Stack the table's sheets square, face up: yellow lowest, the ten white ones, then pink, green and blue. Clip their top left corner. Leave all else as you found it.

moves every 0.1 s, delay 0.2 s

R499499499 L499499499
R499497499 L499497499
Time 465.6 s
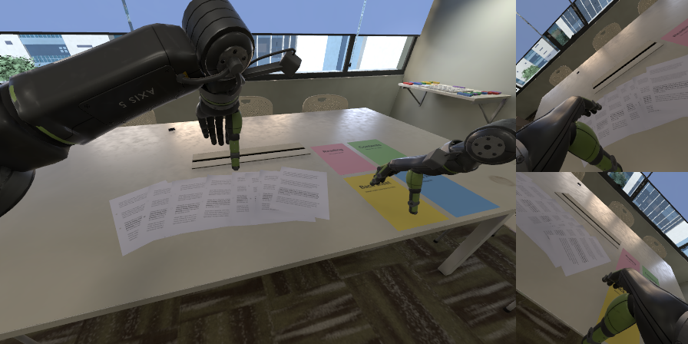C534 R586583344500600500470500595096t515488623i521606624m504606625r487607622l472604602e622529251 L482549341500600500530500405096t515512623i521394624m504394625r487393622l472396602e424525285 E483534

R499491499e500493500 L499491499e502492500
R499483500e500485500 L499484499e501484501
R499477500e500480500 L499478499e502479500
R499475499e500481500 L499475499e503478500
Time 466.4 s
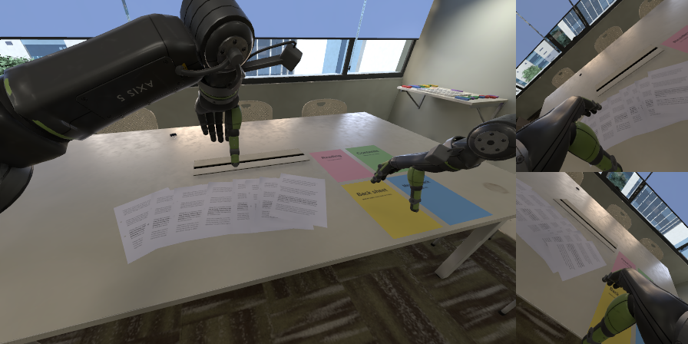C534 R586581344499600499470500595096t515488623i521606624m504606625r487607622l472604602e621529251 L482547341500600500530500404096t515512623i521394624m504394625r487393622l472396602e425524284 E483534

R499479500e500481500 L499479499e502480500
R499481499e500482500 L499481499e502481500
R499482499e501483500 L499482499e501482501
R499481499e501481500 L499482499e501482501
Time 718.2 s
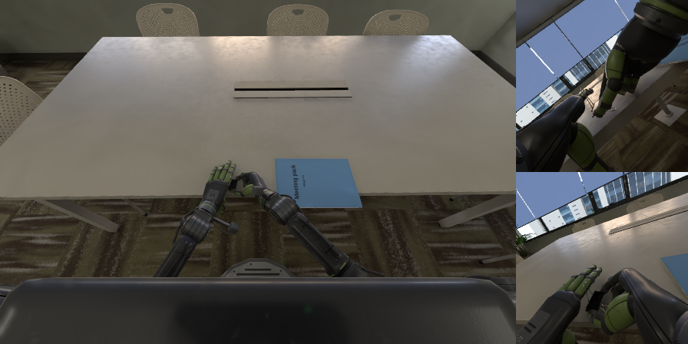C557 R478652332417554514516498599016t522525623i517566625m506545563r490543555l478542551e564627243 L470662332513586549480550416096t515536606i526356596m504347602r484365604l462378587e426625221 E500557

L510500500i503500501l500499498
L510501500i504502503
L508501500i504503503
Li503500499l500499499
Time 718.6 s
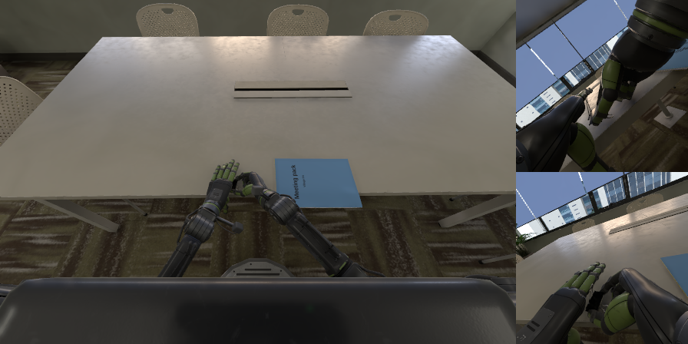C557 R478652332418555514516498599016t522525623i517566625m506545563r490543555l478542551e564627243 L474661332513586549480551416096t515536606i527355596m504347602r484365604l462378587e429626221 E500557

Li501499498
Li499499498
Li497500500l499499499
L502502500i497501502l499499499
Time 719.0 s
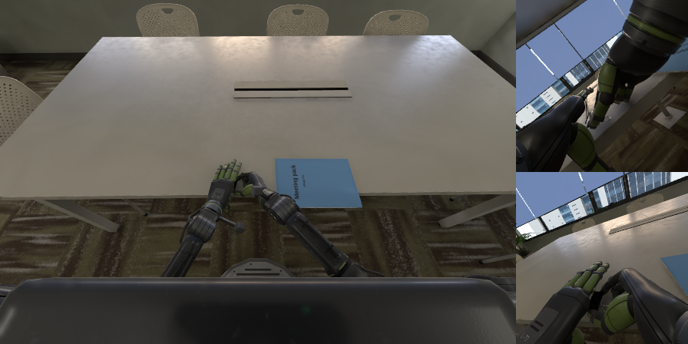C557 R478652332418555514516498599016t522525623i517566625m506545563r490543555l478542551e564627243 L474661332513586549480551416096t515536606i528356595m504347602r484365604l462377586e429626221 E500557

L504502500i498501502
L506503500i500501502l500499498
L506504500i503502503
L506503500i504501501
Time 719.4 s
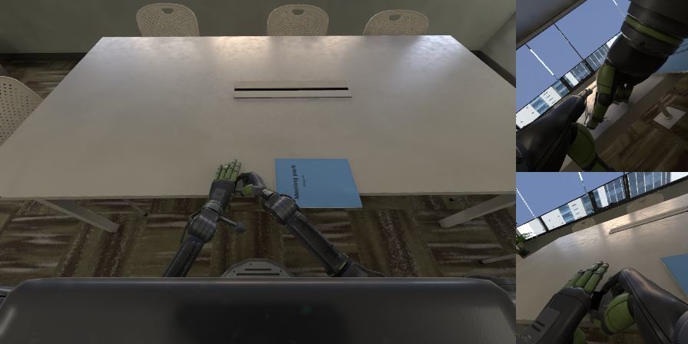C557 R478652332418555514516498599016t522525623i517566625m506545563r490543555l478542551e564627244 L475661332513586549479551416096t515536606i524356597m504347602r484365604l461377585e430626221 E500557

L506503500i504499498l499499498
Li504499498l499499499
L503502500i503498498
Li501498498
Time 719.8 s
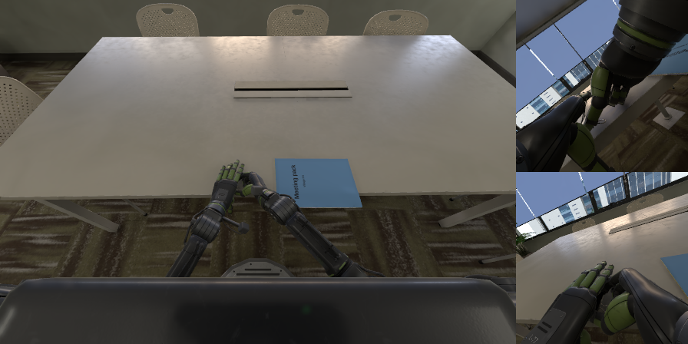C557 R478652332418555514516498599016t522525623i517566625m506545563r490543555l478542551e564627244 L477662332513586549479551416096t515536606i528358599m504347602r484365604l462378587e432626221 E500557

L501502500i499498498l500499498
Li497498498
Li496498498
Rt497528491i503472489 Li497498498l500499498
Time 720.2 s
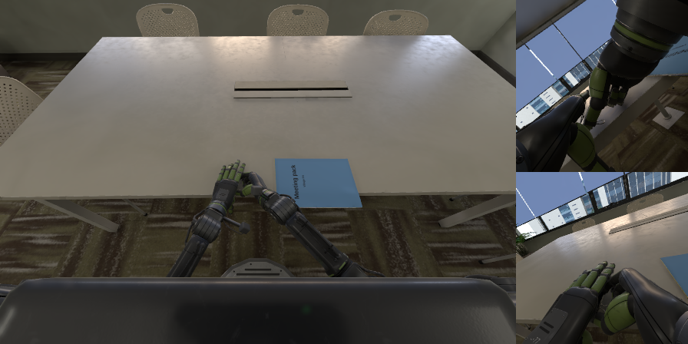C557 R478652332418555514516498599016t522525623i517566625m506545563r490543555l478542551e564627244 L477662332513586549479551416096t515536606i527355596m504347602r484365604l462378587e432626221 E500557

Rt496525492i502475491 Li499499498l500499499
Rt496522493i503477492 Li503499498
Rt495521494i503479493 Li504499498
Rt495519495i503481494 Li504499498l499499499
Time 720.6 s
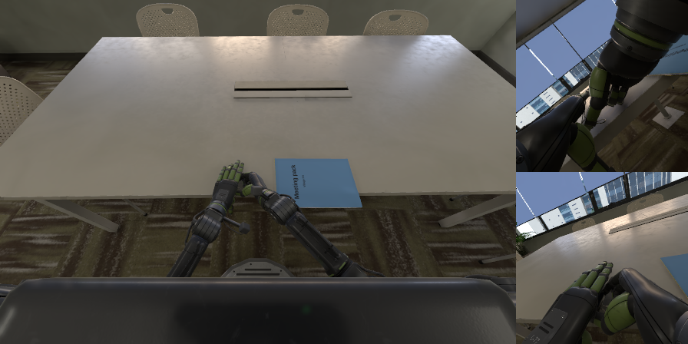C557 R478652332418556514516498599016t522525623i515566624m506545563r490544555l479542551e564627244 L477662332513586549479551416096t515536606i524355595m504347602r484365604l462378587e432626221 E500557

Rt495519495 Li504499498l499499499
Rt495518495i503482495
Ri503483495 Li502499498l500499498
Rt495518496 Li500498498
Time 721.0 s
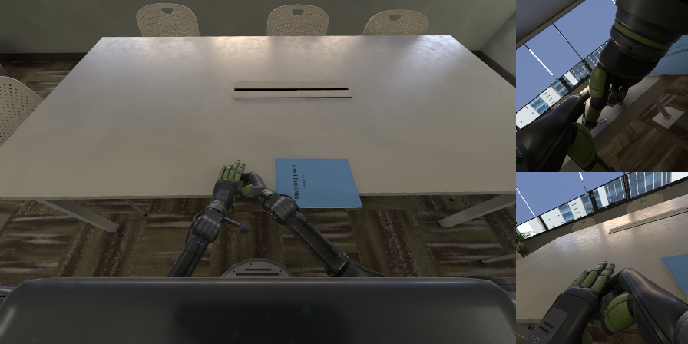C557 R478652332418556514516498599016t521524624i515566624m506545563r490544555l479542551e564627244 L477662332513586549479551416096t515536606i529356596m504347602r484365604l461377586e432626221 E500557

Li498498498
Rt495518496i502484496 Li496498498l500499498
Rt498518496 Li496498498l499499499
Rt500518496
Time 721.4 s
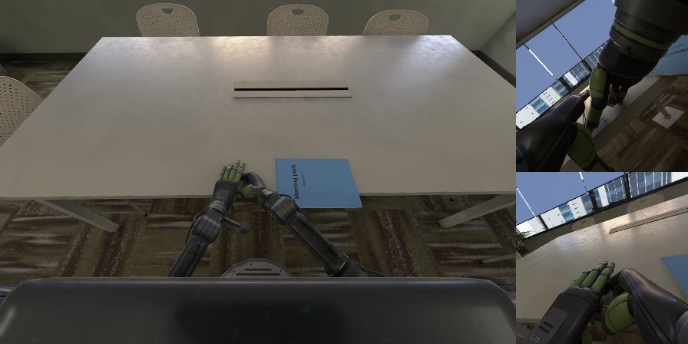C557 R478652331419557514516498599018t518523624i516566624m506545563r490544555l479542551e564627244 L478662332513586549479550416096t515536606i527354595m504347602r484365604l463378587e432626221 E500557

Rt501528491i504476491r499499501 Li501500500r499497499l499497496
Rt502535487i505470487 Li503499498l499497496
Ri505469487 Li505497495r500497498
Rt503536486i505468486r500501500 Li506497494r500496497
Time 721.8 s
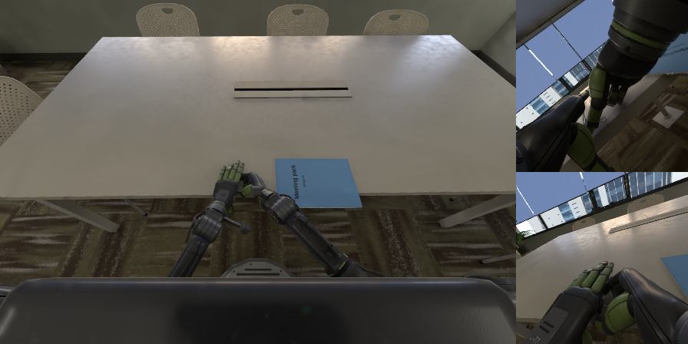C557 R478653331419557514516498599017t518523624i516565625m506545563r490543556l479542551e564627244 L477662332512586549479550416096t515536606i526354594m504347602r483363603l462376585e433626221 E500557

L499496501r500496497
L497491501i500498497r500497498
L486486500i497499499r500497497
L470485500i496500500r500497497e463493502
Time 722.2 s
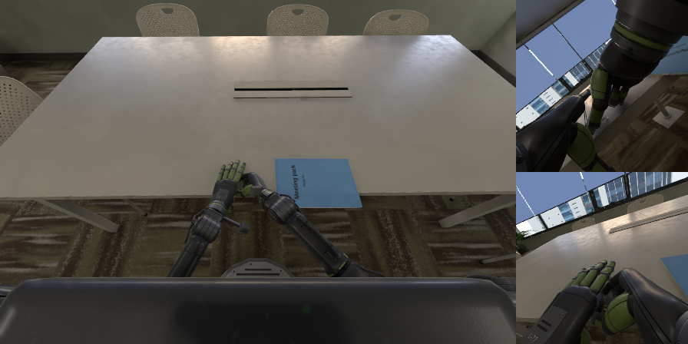C557 R478653331419557514516498599016t519524624i515566624m506545563r490543556l479542550e564627244 L477660332512586549479551416096t515536606i531353593m504347602r483358600l461375583e431626221 E500557

L459485499i498501501
L455485497499501500500i499502503
R501506498 L456486493498502500500i499503503
R501502498 L458486488498503501500
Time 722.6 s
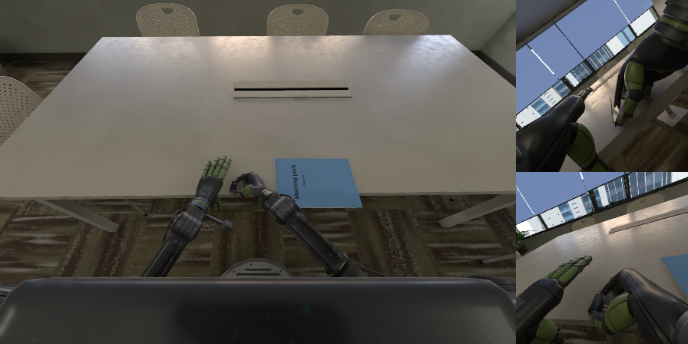C557 R478652331419557514516498599016t519524624i515566625m506545563r490543556l479542550e564627244 L461654331513587548478550416096t515536606i527354594m504347602r483355597l461375583e413621221 E500557

R501498498 L460487483499503501500
R501495499 L462488477499502501500
R501489500 L464488473498502501500
R501482500t502529490i505473490r499500499 L467489470498503501500
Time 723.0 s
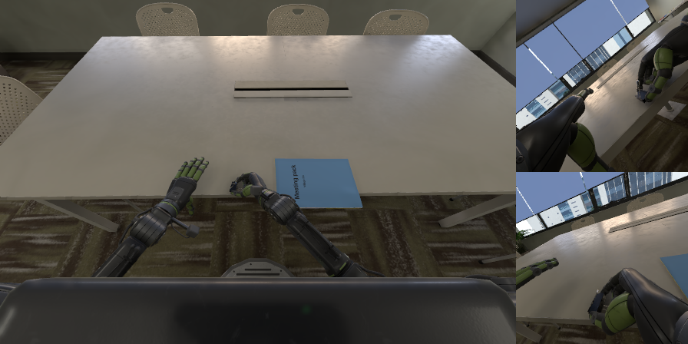C557 R478652331419557513516500599016t519524624i515566625m506545563r490543556l478542551e564627243 L442648323514588546475548416096t515536606i526357596m504347602r483355597l461375583e393607215 E500557

R501478500t501521494i503481494m500501499l500500499 L470490468
R501475500t501517496i501485496 L471491465498502501500
R501480500t502517496 L479494473
Rt503518496m500499500 L491497488
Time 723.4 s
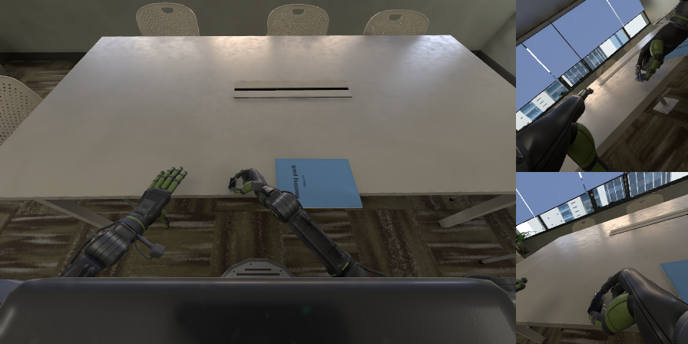C557 R478643331418556513516500599018t518523624i515566625m506546562r489543556l478542550e565627244 L428644309515589543471546416096t515536606i526357596m504347602r483355597l461375583e382588204 E500557

R501498501 L498499498500500500500
hold
hold
hold
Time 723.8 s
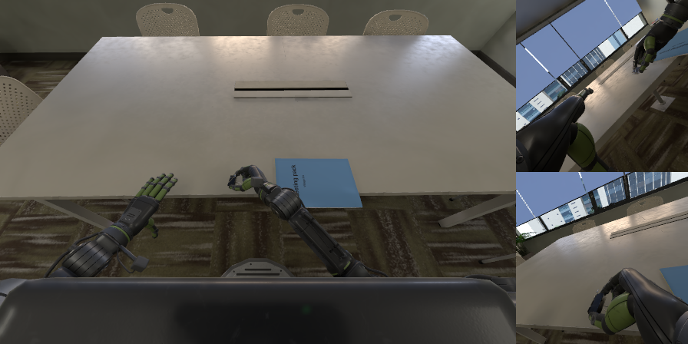C557 R478641331418556513516500599018t519523624i515566625m506545562r489543555l478542550e565627244 L426643306515589543471545416096t515536606i526357596m504347602r483355597l461375583e381584201 E500557

L501500500
L501501500
hold
hold
hold
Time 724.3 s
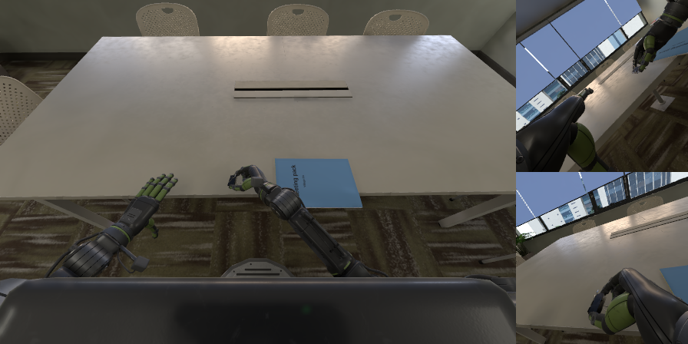C557 R478641331418556514516500599018t519523624i515566625m506545562r489543555l478542550e565627244 L426643306515589543471545416096t515536606i526357596m504347602r483355597l461375583e381585201 E500557

R515491498498506496500e501500494
R531483496497512491500e506500491
R537481495497515489500t503521494i502485496m500500501l500500501e505500490
R538483495496515489500t504524493i503481495e501501491
R537486496496515489500t504528491i504478493e501500496
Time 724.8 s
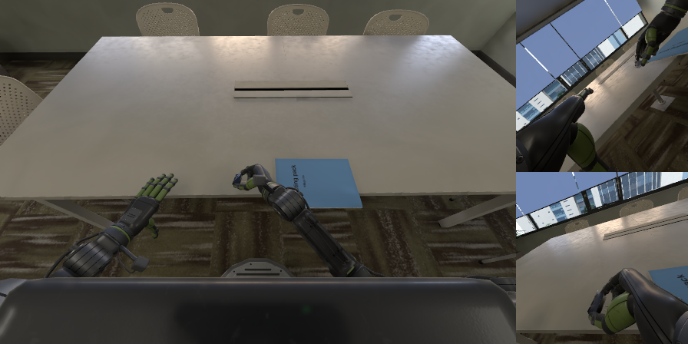C557 R487636330425563521527501596017t519523624i515566625m506545562r489543555l478542550e567627241 L426643306515589543471545416096t515536606i526357596m504347602r483355597l461375583e382585201 E500557

R535491497495515490500t504531489i504474491e505499503
R533493499494515491500t504534487i505471488e501499506
R531495500492514491500t504537485i506468486e495500507
R531496500491514492500e499499515
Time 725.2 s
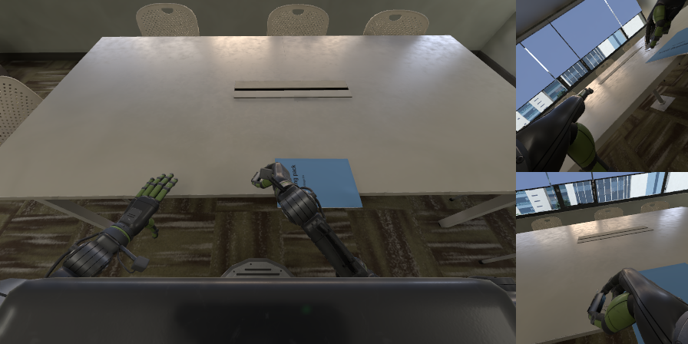C557 R503632328442575531548501587017t520524624i515566625m506545563r489543556l477542551e568627241 L426643306515589543471545416096t515536606i526357596m504347602r483355597l461375583e381585201 E500557

R530497500491515492500i506467486e502498519
R530498500491515492500e497499516
R531497501491515492500
R530497501491514492500
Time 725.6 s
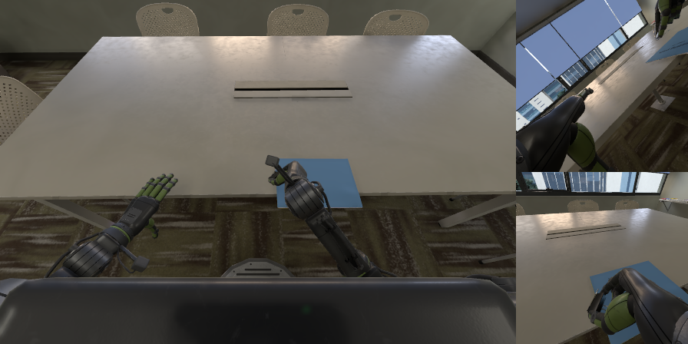C557 R517631328459585532567505574016t521525624i515566625m506545563r489543556l477542551e567627247 L426643306515589543471545416096t515536606i526357596m504347602r483355597l461375583e381585201 E500557

R530498501491514492500
R531498501491515492500
R531498501492514492500
R530498502492514492500e472502502
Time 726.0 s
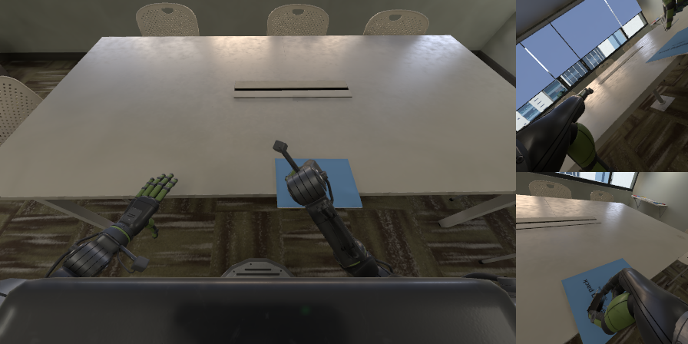C557 R531630327475593527582505557016t521525624i516566625m506545563r489543556l477542551e564626253 L426643306515589543471545416096t515536606i526357596m504347602r483355597l461375583e381585201 E500557

R531498501492514492500e454504494
R536500498490512493500e462502496
R544501498490510495500e479499502
R550501498491508496500e492499505
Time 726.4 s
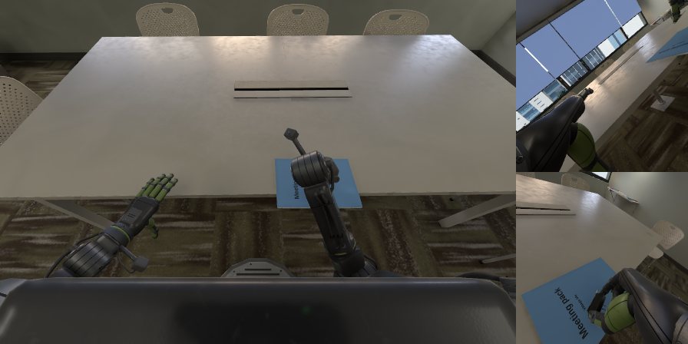C557 R545630327491598518592502538016t521525624i516566625m506545563r489543556l477542551e550627253 L426644306515589543471545416096t515536606i526357596m504347602r483355597l461375583e381585201 E500557

R553502497491507497500e501498507
R553503496491506498500e509498508
R552503495491506498500e514498509
R552504494491506498500e518498508
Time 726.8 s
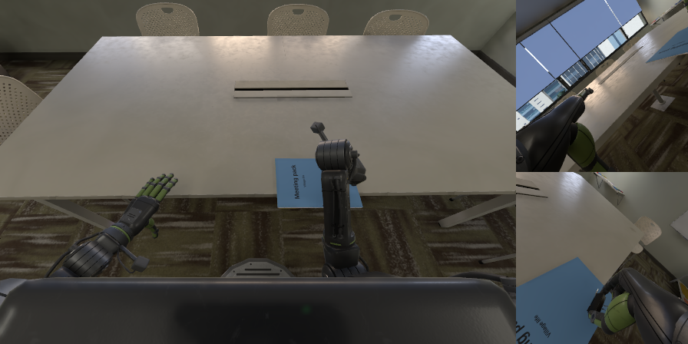C557 R567631325496600503596503526016t521525624i516566625m506545563r489543556l477542551e550626255 L426643306515589543471545416096t515536606i526357596m504347602r483355597l461375583e381585201 E500557

R553505494491506497500
R552507494491506497500
R551509494491506498500
R550512494489507498500
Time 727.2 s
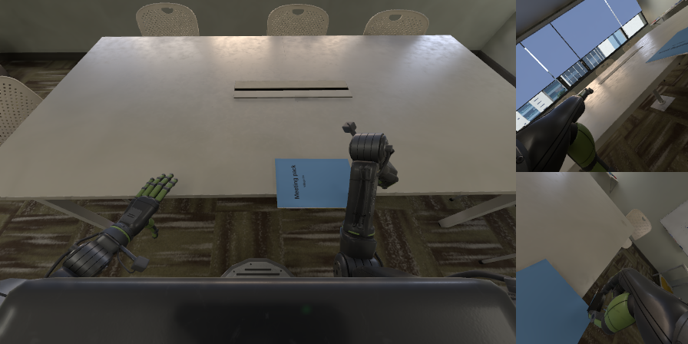C557 R590633322499599489598503517016t521525624i516566625m506545563r489543556l477542551e560625259 L425644306515589543471545416096t515536606i526357596m504347602r483355597l461375583e381585201 E500557

R546515494487509497500
R532517496488508497500
R518517499491506497500
R507514500495503498500t503534487i505470488l501500500
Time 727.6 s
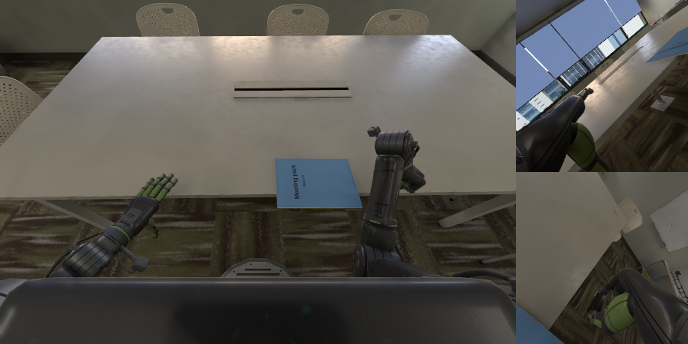C557 R610639318500596472600502505016t521525624i516566625m506545563r489543556l477542551e568622263 L425643306515589543471545416096t515536606i526357596m504347602r483355597l461375583e381585201 E500557

R502510500t502526492i503477493m500501499
R500509500t501518496i502485497l501500499
R499509500t501518495
R500510500
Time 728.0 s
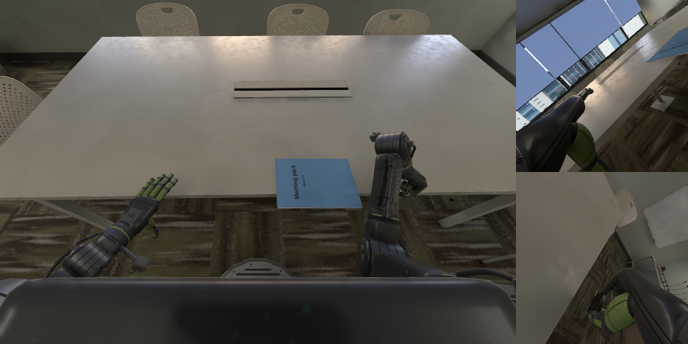C557 R613645318500594465600500501017t521524624i515566625m506545562r489543556l478542551e569622264 L425644305515589543471545416096t515536606i526357596m504347602r483355597l461375583e381585201 E500557

R500510501i502484496l500500501
R500509501
R500509501
R500509500
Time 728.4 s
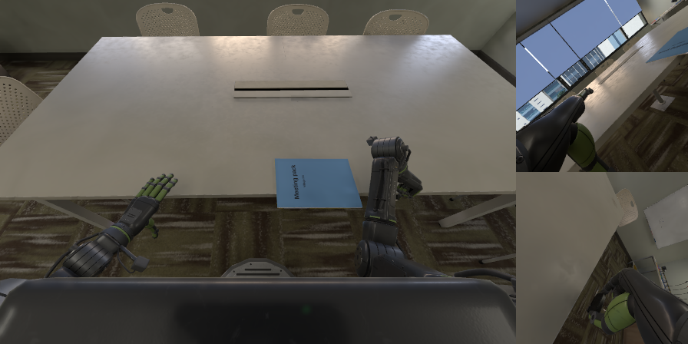C557 R613650318500594465600500501018t520524624i515567625m506546562r489543555l478542550e568622263 L425644305515589543471545416096t515536606i526357596m504347602r483355597l461375583e381585201 E500557

R501509501
R501509502
R500508503
R500508504
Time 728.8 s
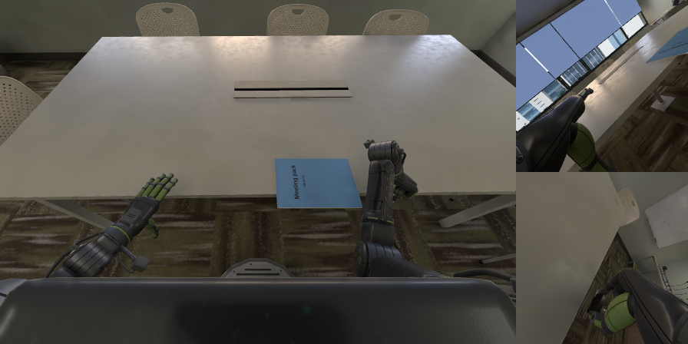C557 R613654319500594466600500501018t520524624i515567625m506546562r489543556l478542551e567622263 L425644306515589543471545416096t515536606i526357596m504347602r483355597l461375583e381585201 E500557

R500508505
R500508505
R501507505
R500505504t502520495i503482495m500499501
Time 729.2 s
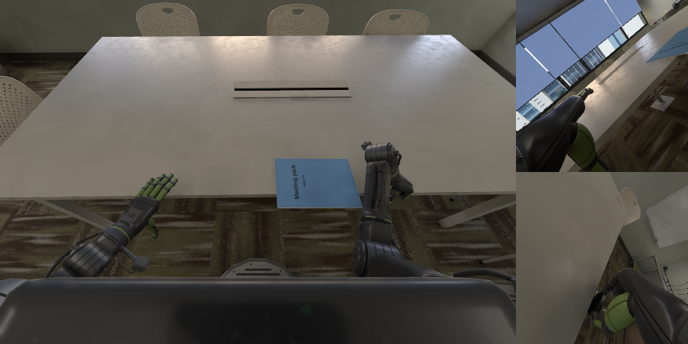C557 R613658320500594465600500501018t520524624i515567625m506546562r489543556l478542551e567622264 L425644305515589543471545416096t515536606i526357596m504347602r483355597l461375583e381585201 E500557

Rt503524493i504478493
Rt503527491i504475491
Rt504531489i505472489
Rt504534487i506469487
